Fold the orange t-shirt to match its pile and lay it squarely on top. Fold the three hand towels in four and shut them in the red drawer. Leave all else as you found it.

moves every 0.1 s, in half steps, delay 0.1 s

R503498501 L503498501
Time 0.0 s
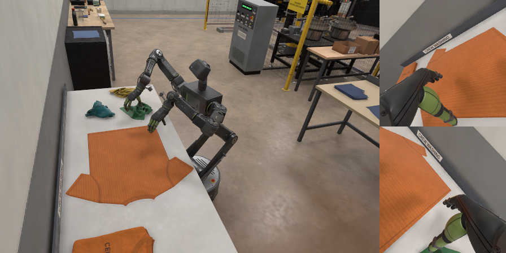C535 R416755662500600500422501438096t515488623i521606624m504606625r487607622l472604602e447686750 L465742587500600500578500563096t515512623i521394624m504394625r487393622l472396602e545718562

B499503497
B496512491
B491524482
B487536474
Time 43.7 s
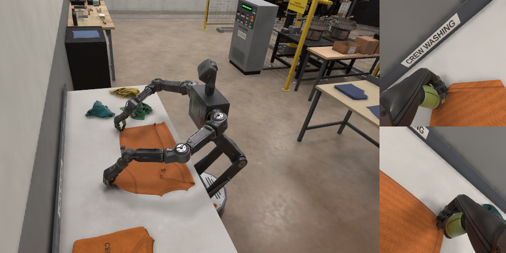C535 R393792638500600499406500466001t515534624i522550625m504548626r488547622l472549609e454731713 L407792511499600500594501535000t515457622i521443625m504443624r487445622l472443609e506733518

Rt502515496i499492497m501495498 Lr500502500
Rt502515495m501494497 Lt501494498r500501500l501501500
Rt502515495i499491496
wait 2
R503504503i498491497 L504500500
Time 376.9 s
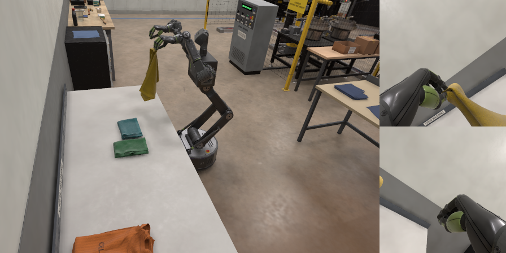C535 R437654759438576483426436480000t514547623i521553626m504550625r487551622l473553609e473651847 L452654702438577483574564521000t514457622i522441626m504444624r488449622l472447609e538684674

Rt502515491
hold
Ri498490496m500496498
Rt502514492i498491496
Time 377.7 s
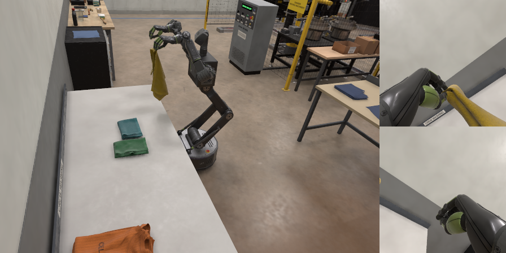C535 R436654758438577483426436479000t514549620i524550624m503550624r487551622l473553609e473651847 L452654702438577483574564521000t514457622i522441626m504444624r488449622l472447609e538684674

Rt500505497i498497499m500498499
Rt499497500i498501501m500500501
Rt499493502i499503502m500501501
hold
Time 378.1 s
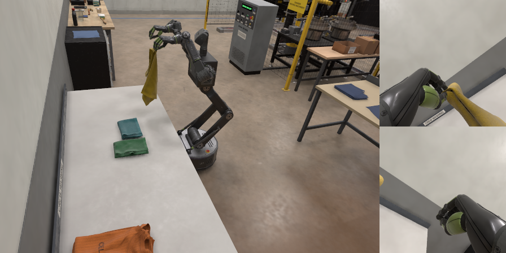C535 R436655758438577483426436479000t514548620i524552626m503550625r487551622l473553609e473651847 L452655702438577483574564521000t514457622i522441626m504444624r488449622l472447609e538684674

hold
hold
Rt499504498i499495498m501498499
Rt500513495i498490496m501496498
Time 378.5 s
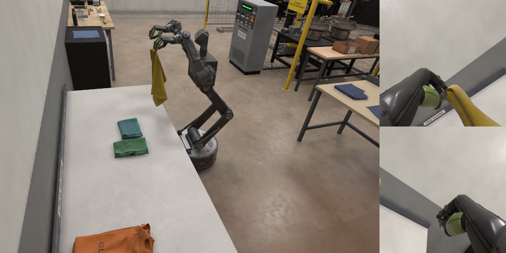C535 R436655758438577483426436479000t514544621i523553627m503551625r487551622l473553609e473651847 L452655702438577483574564521000t514457622i522441626m504444624r488449622l472447609e538684674

Rt501515493i498490495m501495497
Rt500506498i499497498m501497498
Rt499496502i499502501m500499500
Rt499496501
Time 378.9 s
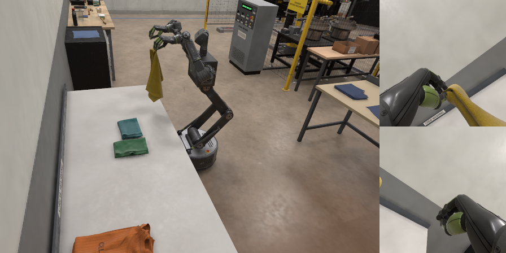C535 R436655758438577483426436479000t513547620i523550625m503551625r487551622l473553609e473651847 L452655702438577483574564521000t514457622i522441626m504444624r488449622l472447609e538684674

hold
hold
hold
hold
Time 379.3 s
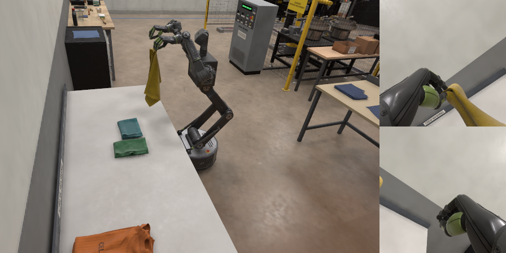C535 R436655758438577483426436479000t513544621i522552626m503550626r487551622l473553609e473651847 L452655702438577483574564521000t514457622i522441626m504444624r488449622l472447609e538684674

Rm501499499
Rt499499501i500499499
hold
Rt499500501
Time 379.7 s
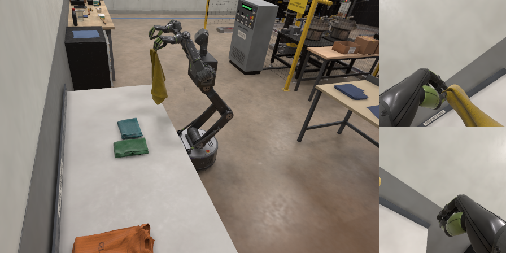C535 R436655758438577483426436479000t513544621i522551626m504550625r487551622l473553609e473651847 L452655702438577483574564521000t514457622i522441626m504444624r488449622l472447609e538684674

Ri499499500
hold
hold
hold
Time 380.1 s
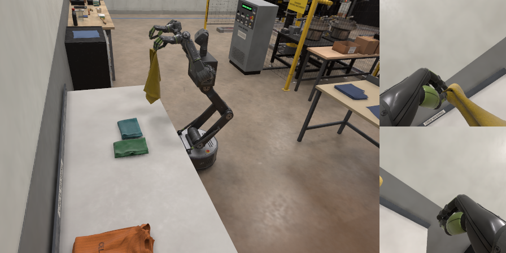C535 R436655758438577483426436479000t513544622i522552626m504551626r487551622l473553609e473651847 L452655702438577483574564521000t514457622i522441626m504444624r488449622l472447609e538684674

Ri500498499
hold
hold
hold
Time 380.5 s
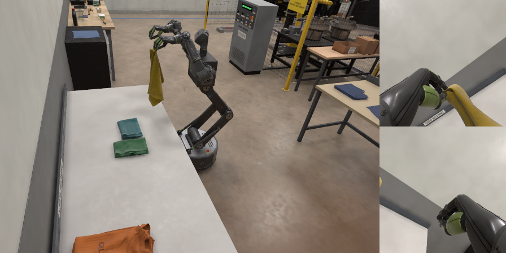C535 R436655758438577483426436479000t513544622i522551626m504551626r487551622l473553609e473651847 L452655702438577483574564521000t514457622i522441626m504444624r488449622l472447609e538684674

hold
Rt500499500
hold
hold
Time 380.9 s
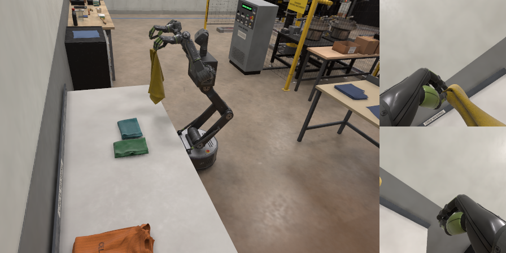C535 R436655758438577483426436479000t513544622i522551626m504551626r487551622l473553609e473651847 L452655702438577483574564521000t514457622i522441626m504444624r488449622l472447609e538684674

hold
Rt499499500
hold
Ri499498499
